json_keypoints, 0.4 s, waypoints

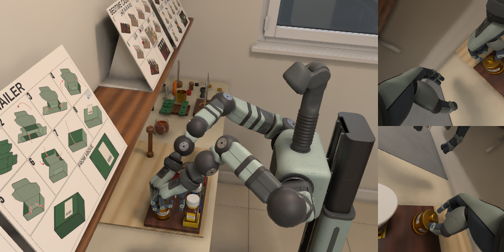R 500 172 91, -2 6 -100, 71 70 2, 17, tips 13 17 104, 13 58 105, 5 36 59, -8 33 55. L 452 300 180, 0 1 -100, -99 -16 0, 54, tips 13 -6 104, 20 -73 105, 5 -72 106, -8 -34 55. Base. Camera 321 1165 977, 9 -86 -51, -99 -14 6
{"right": {"points": [502.7, 164.7, 211.0, 486.6, 158.8, 90.8, 513.0, 184.8, 91.7], "thumb": [12.7, 17.4, 104.3], "index": [12.8, 58.2, 105.3], "middle": [5.2, 35.9, 59.5], "ring": [-8.1, 33.5, 54.7]}, "left": {"points": [452.4, 299.4, 300.4, 415.9, 294.4, 180.4, 488.9, 305.9, 180.4], "thumb": [12.9, -5.9, 104.5], "index": [20.1, -72.6, 105.3], "middle": [5.3, -72.2, 105.5], "ring": [-8.4, -33.7, 55.3]}, "base": [0.0, 0.0, 0.000]}

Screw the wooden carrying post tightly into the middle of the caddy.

{"right": {"points": [501.9, 118.4, 247.4, 486.4, 115.0, 127.3, 513.1, 136.1, 128.0], "thumb": [12.3, 19.7, 104.3], "index": [12.8, 57.4, 105.3], "middle": [5.2, 35.9, 61.5], "ring": [-8.1, 33.6, 55.3]}, "left": {"points": [461.4, 276.8, 299.6, 424.2, 265.9, 179.8, 499.4, 277.1, 179.6], "thumb": [12.9, -4.9, 104.5], "index": [20.1, -72.8, 105.3], "middle": [5.3, -73.2, 105.5], "ring": [-8.4, -33.9, 54.8]}, "base": [0.1, -0.1, 0.000]}
